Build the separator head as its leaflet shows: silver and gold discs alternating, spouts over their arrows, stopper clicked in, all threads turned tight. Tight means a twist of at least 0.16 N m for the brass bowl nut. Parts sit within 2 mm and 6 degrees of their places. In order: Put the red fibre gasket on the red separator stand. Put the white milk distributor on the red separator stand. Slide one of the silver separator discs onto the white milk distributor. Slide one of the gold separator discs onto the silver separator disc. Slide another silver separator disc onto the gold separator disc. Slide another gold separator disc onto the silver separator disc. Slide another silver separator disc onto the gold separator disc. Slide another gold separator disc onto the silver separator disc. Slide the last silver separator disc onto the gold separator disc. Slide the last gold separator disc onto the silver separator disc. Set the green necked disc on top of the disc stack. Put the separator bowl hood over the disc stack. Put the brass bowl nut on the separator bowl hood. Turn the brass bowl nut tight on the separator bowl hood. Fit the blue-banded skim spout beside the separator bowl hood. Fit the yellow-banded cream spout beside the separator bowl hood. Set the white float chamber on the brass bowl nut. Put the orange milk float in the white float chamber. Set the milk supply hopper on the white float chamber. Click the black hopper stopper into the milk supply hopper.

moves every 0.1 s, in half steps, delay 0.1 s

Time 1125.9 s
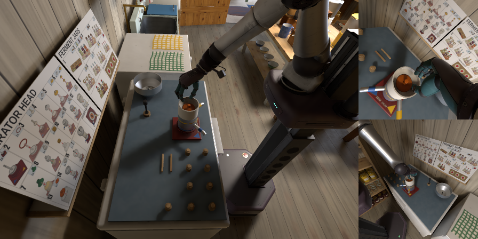C550 R515642404494600494405493469026t515526624i524568625m506567625r490542564l478539557e571524370

R422498599502516498500l501500502
R419500604502520500500r500499501e444544535
R419502604502524500500
R419506604502528500500
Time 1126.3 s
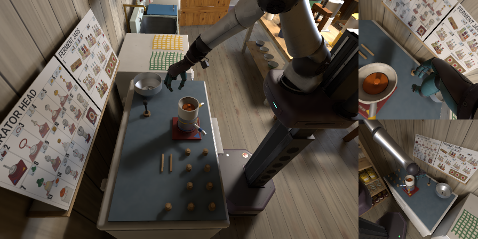C550 R502641420495600495403494478026t515526624i524568625m506567625r490541566l479539559e563530377

R419508604504530499500
R418512602504530499500
R418514602504530499500
R418520602502530500500
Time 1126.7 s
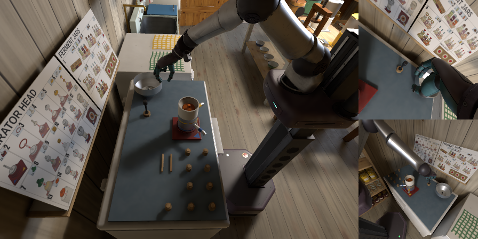C550 R488643437496600497400496494026t515526624i524568625m506567625r490540566l479539560e555538383

R418524602502532498500e453576545
R420532600502530498500e453586547
R421540597502530500500
R426552592504528499500
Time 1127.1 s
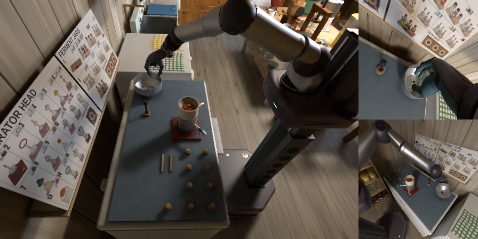C550 R474647454498600499401498511026t515526624i524568625m506567625r490540566l479539560e547550391

R433566585502526500500
R447576567502520500500
R461580547502516500500
R479570527
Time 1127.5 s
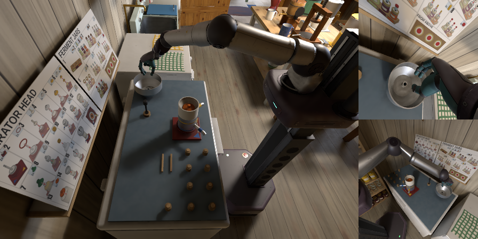C550 R463658468499600500403499525026t515526624i524568625m506567625r490540566l479539560e541566401

R490554512
R499532504
R500514500500502502500
hold
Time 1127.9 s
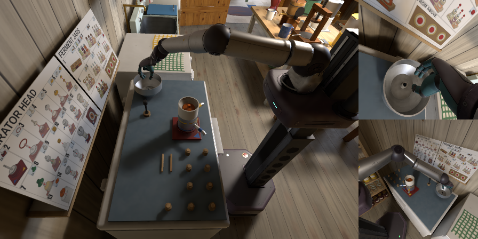C550 R461667470499600500404499528026t515526624i524568625m506567625r490540566l479539560e539575405

hold
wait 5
R503498497
hold
hold
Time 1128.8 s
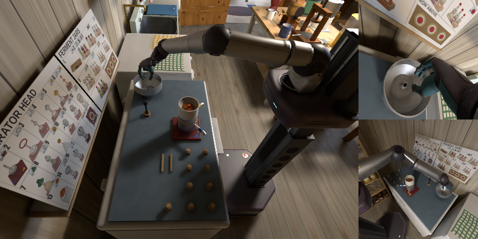C550 R461667470499600500404499529026t515526624i524568625m506567625r490540566l479539560e539576405

hold
hold
R502510498t500493500i500507500m500507500
R503524497
R503544497
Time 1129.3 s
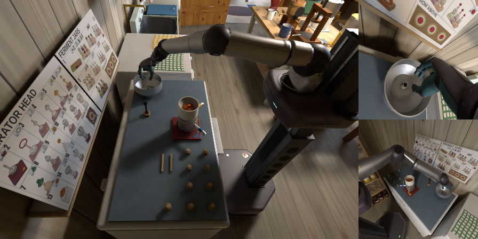C550 R461668470499600500404499529029t515525624i524569625m506569625r490540566l479539560e539576405

R504558499m500502501
R504568499
R502570502
R502566500
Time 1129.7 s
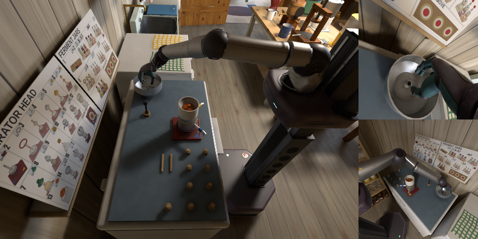C550 R461676470499600500404499528040t515519624i524574625m506575625r490540566l479539560e539581406

R502560502
R502546500
R504532499
R502516500
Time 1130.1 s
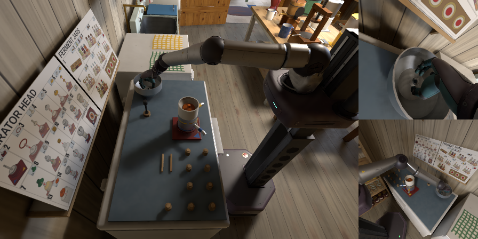C550 R461687470499600500404499528040t515519624i524574625m506575626r490540566l479539560e539588409

hold
R502500500
hold
hold
Rt500505500i500495500m500494499
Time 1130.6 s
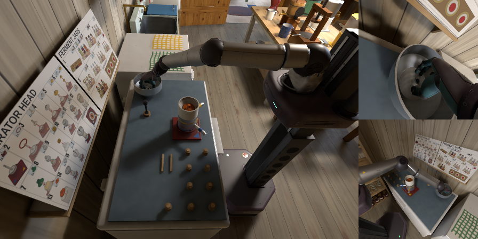C550 R461689470499600500404499528040t515519624i524574625m506575626r490540566l479539560e539590410

hold
Ri500495500m500495500
Rt500504500i500495500m500496500
Ri500495500m500496500
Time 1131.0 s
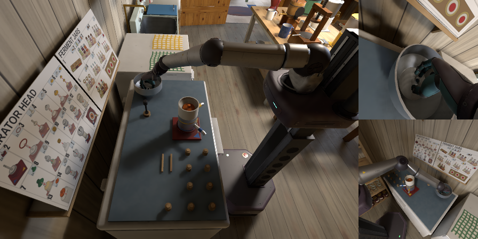C550 R461689470499600500404499528029t515524624i524569625m506569625r490540566l479539560e539590410

Rt500503500i500495500m500495500
Rt500503500i500495500m500496500
Rt500504500i500495500m500496500
Rt500499500i500495500m500495500
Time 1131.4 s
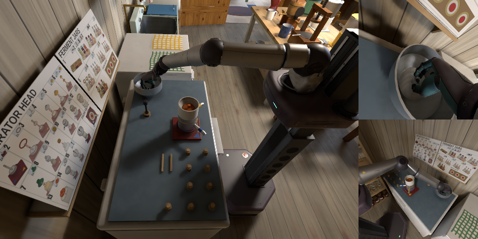C550 R461689470499600500404499528021t515527624i524563625m506563625r490540566l479539560e539590410

Ri500495500
Ri500495500m501500500
Ri500494500
R504500499t501505499i499498499m500498499
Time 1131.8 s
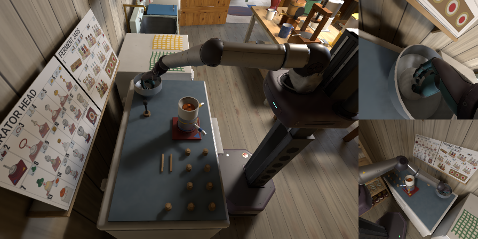C550 R461689470499600500404499528019t515526624i524558626m506561625r490540566l479539560e539590410

Rt501510498i498496498m499494498r500500498l500500498
Rt501509499m499495499r500500497
Rt501509498i499495498m500495498l501500497
R502494502t501510498i499494498m500494498r500500497
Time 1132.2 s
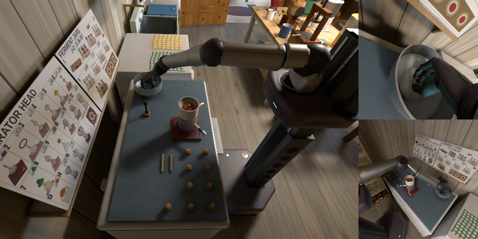C550 R461689469499600500404499528016t515528624i523558626m506560625r490540564l479539558e539590410

R502484502t501511497r500500497l501501497
R504468499r500500497
R502450498t501512497m500493497r500500497l500500498
R505426495500498500500t501513496i499493497r500500497l500500498
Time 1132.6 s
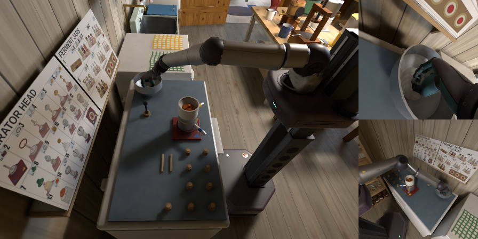C550 R461687470499600500404499528015t515528624i524557625m506560626r490540560l479540555e539589409

R508402492t501515496i499492497m500492496l500500498
R516382482500494500500m499491496r499501498l500501498
R525372472500488500500t501516495
R534372460500482500500l500501499
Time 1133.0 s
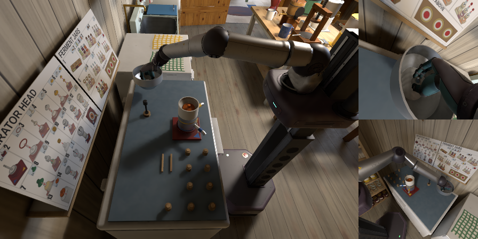C550 R463671468498600500404498527014t515528624i524557625m506560625r490541557l479540552e539578405

R544378447500478500500r500501499l500501499
R555388433500476500500
R565400422500474498500e538400438
R573416412500472498500t500515496r500502499e541408438
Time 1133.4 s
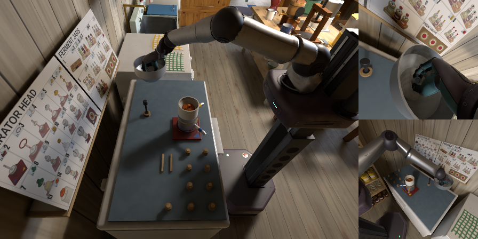C550 R470652459498600501401498515014t515529624i524557625m506560625r490542556l478541551e543559397

R580430407500470498500
R584444399500470500500
R588456397500470500500
R589468394500470498500
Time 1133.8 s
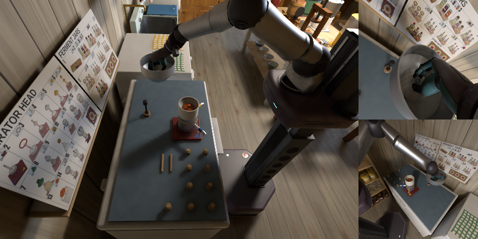C550 R482641444498600501400498499014t514528624i524556625m506560625r490543556l478541551e551544387

R589478392500470498500
R591486392500472498500
R591492392498472498500e559450454
R591496392498474498500
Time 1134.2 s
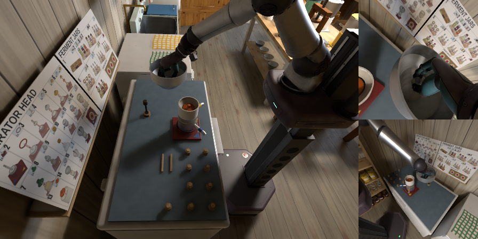C550 R496637426498600501402498483014t514528624i524556625m506560625r490543556l478541551e561532378

R591498392500478498500i498494498
R588498397500482500500
R582498406500488500500
R567500424
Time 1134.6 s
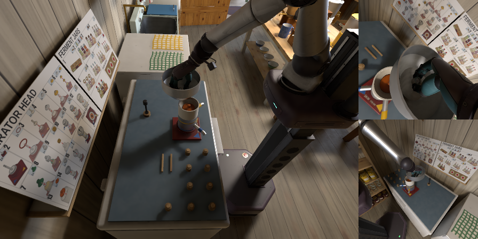C550 R511637408498600500404498471014t514528624i524557625m506560625r490543556l478541551e572524371

R551504444
R533504464
R518502482
R509500494500498498500
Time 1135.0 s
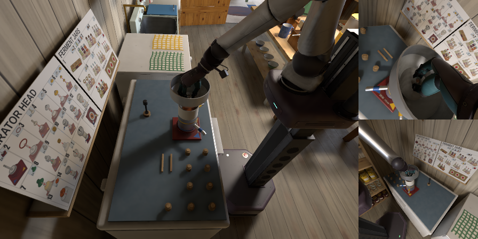C550 R518638398498600500405498469014t514528624i524557625m506560625r490543556l478541551e580519368

hold
hold
hold
hold
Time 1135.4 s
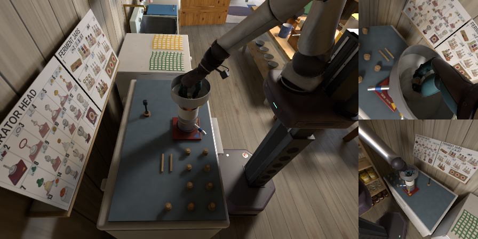C550 R519638398499600500405499468014t514528624i524557625m506560625r490543556l478541551e580519367

Ri499494498m500490495
hold
hold
hold
hold
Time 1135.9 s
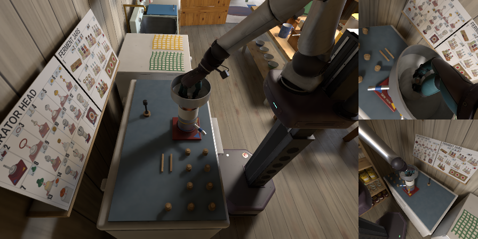C550 R519638398499600500405499468014t514528624i524556625m506560625r490543556l478541551e580519367

R503498503
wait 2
R502502502500500502500
R502508500
R502512500
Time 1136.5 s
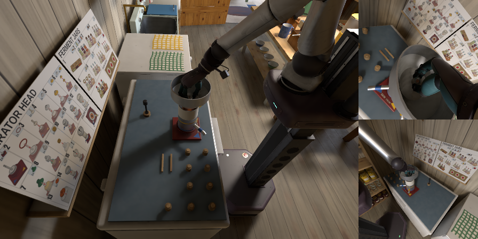C550 R519638398498600500405499468014t514528624i524556625m506560625r490543556l478541551e580519367

R502514502498502502500e483518487
R502514502e483518487
R502514502e483516489
Re489510496
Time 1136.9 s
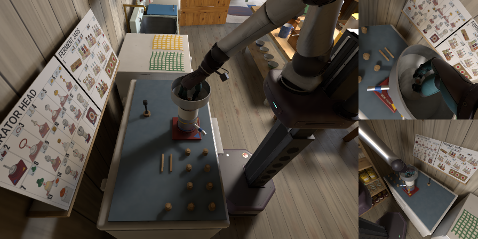C550 R519641398498600500405498469014t514528624i524556625m506560625r490543556l478541551e578521366

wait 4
Rt500508498i499498499m500495498
Rt500501500i500500501m500499500
R502496502t500498500i500502500m500502500
Rt500496500i500504500m500504500
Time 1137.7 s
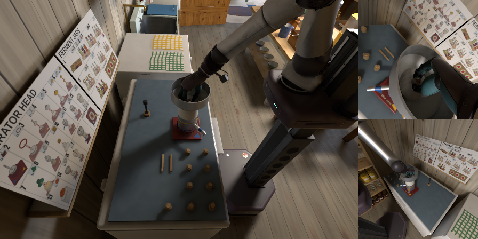C550 R519642398497600499405497469016t514528624i524557626m507560626r490543556l478541551e576522365

R502496502t500490499i500514499m500512499r500499502l500499501
R502492502t501489500i500517500m500513500r500496503l501497503
R502480502t501495500i500512500r500499505l500498505
R503464503t501500500m500503500r500499503
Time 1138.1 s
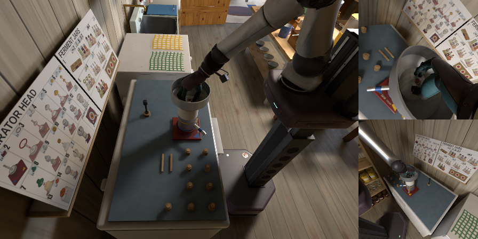C550 R519641398497600499405497469036t514519624i524569625m507571625r490542557l478540552e577522365

R503436503r500501505l500500502
R503414503t500502500l501500502
R497404505r500501503
R488408509r500500502e573458525
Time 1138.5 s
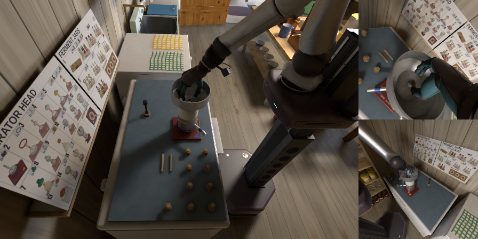C550 R519633398497600499405497469040t515519624i524574625m507574625r490541563l478539556e585515369

R463428518l500500502e529484510
R439452530
R411474542r500499501
R390488551l500500501
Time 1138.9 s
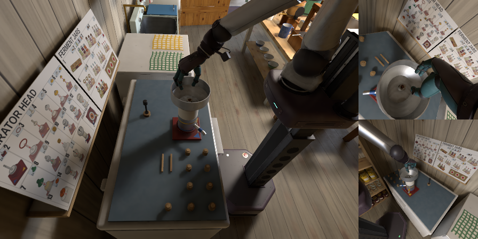C550 R514620400497600500405497469039t515519624i524574625m507574625r490541565l479539559e592511371

R379496555
R377502556
R377514556
R381528555
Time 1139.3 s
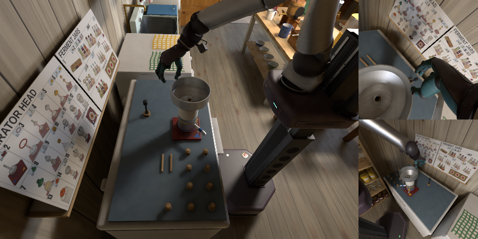C550 R494619408498600500405498469039t515519624i524574625m507574625r490540566l478539559e576520372

R388550551
R398570547
R415592539
R429608532
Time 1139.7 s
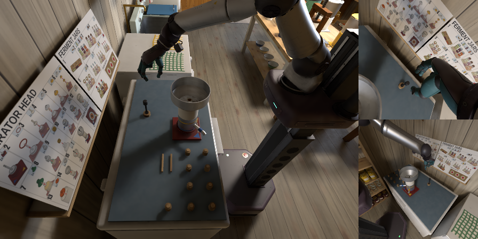C550 R475626417498600500405498469039t515519624i524574625m507574625r490540566l478539559e560534377

R448622526
R463628518
R478624511500502500500
R489612507
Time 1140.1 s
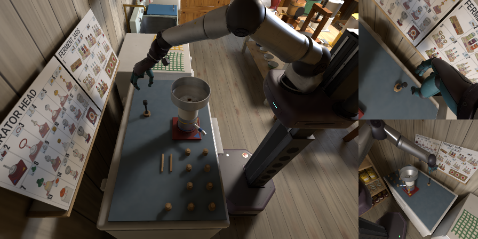C550 R465645422498600499405498469039t515519624i524574625m507574625r490540566l478539559e548549384

R497588503
R500564502
R502536502
hold
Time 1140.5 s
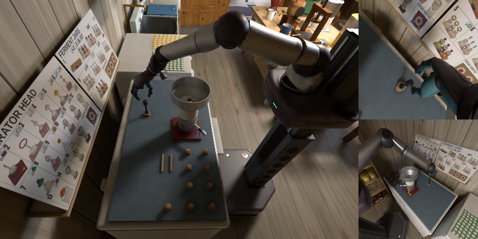C550 R463661422499600500405499470039t515519624i524574625m507574625r490540566l478539559e544559387

R502504502
hold
hold
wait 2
R502508500
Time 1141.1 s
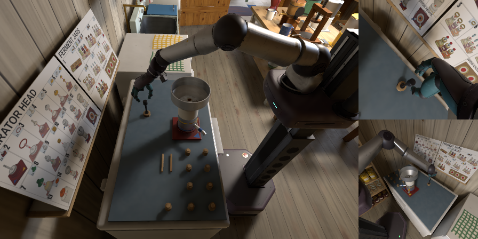C550 R463663422498600500405498470039t515519624i524574625m507574625r490540566l478539559e543561387

R502518498
R502528500
R502532500
R504530501
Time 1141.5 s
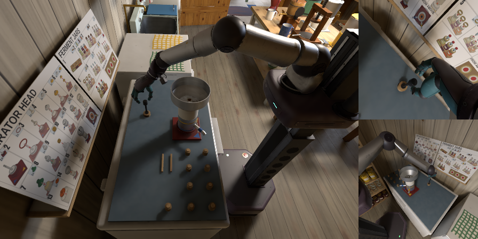C550 R463666422498600500405498470039t515519624i524574625m507574625r490540566l478539559e543562388

R502522500
R502512500
hold
hold
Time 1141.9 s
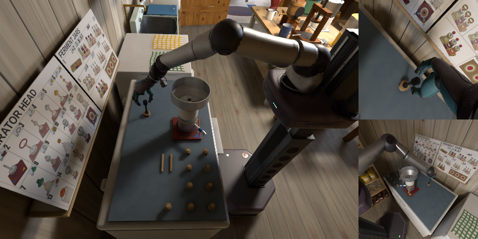C550 R463670422498600500405498470039t515519624i524574625m507574625r490540566l478539559e542565388

hold
Rt500504500i500495500m500495500
hold
Rt500504500i500495500m500495500
Rt500504500i500494500m500495500
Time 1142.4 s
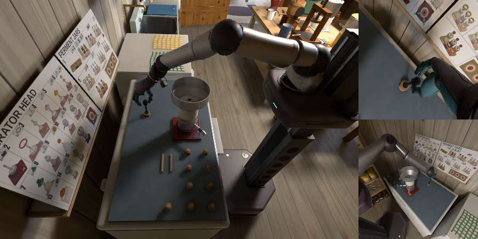C550 R463670422498600500405498470032t515523624i524570625m507570625r490540566l478539559e542565388

Ri500495500m500495500
Rt500503500i500494500m500495500
Rt500504500i500494500m500495500
Ri500494500m500495500
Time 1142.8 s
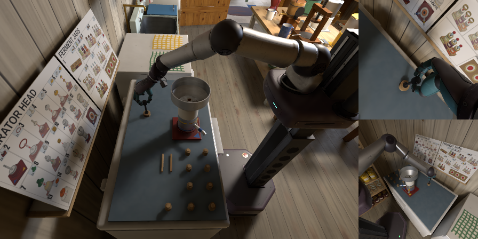C550 R463670422498600500405498470022t515526624i524563626m506564625r490540566l478539559e542565388

Rt500504500i499494500m500495500
Rt500499500i499499500m500495500
Rt501509498i499496498m500497498
R502500502t502518495i499492497m499494497r500500497l501500498
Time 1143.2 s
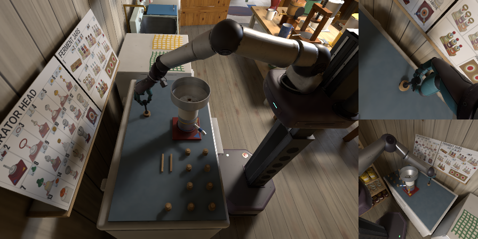C550 R463670422498600500405498470018t515526625i524560626m507559626r490540566l478539559e542565388

R502498502t502522493i499491496m499493496
R502490502t501517495i498492497m499494497r500500497l501501497
R502478502t501517495i498491497m500493497r500500497l501500497
R502458502
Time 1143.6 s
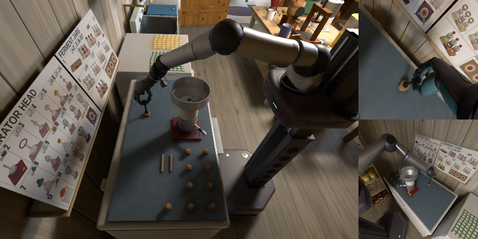C550 R463669422498600500405498470015t515529624i524559625m506560625r490540563l479539557e542565388

R504438499t502517495i498490497m500492497r500500497l500500498
R504410499t502518495r500500497l500500498e518452482
R506388501l500500498e526440478
R508370498t502519494m500491496r500501497l500501498e532432477
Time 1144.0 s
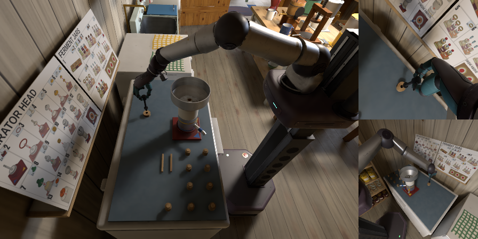C550 R463659422498600500405498470015t515529624i524559626m506560625r491540559l479539554e544559387

R512362497i498489496e536428478
R515360495t502520494l500501499
R521358493t502522493i498488496m499490495r499501499l500501499
R529360492500498500500m499489495
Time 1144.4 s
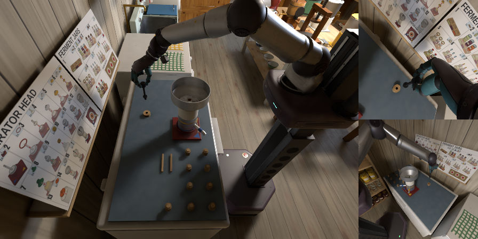C550 R465636421498600500405498470015t515529624i524559626m507560625r491541557l479540552e550547383

R536360488t502523492r499501499l500501499
R546366484r500502499
R557372479
R574384471
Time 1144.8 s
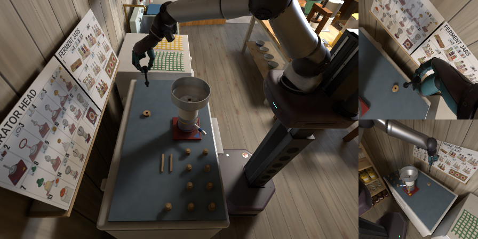C550 R470614419498600500405498469015t514529624i524559626m507560625r490543556l478542551e559534379

R590400464
R607426456
R620452451
R628476447
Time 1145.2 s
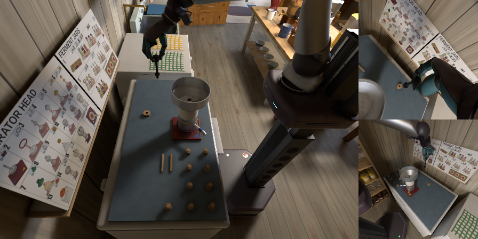C550 R485598413497600500405497469015t514529624i524559626m507560625r490543556l478542551e575521373

R631490446
R630500447
R624506450
R604522459t504523492
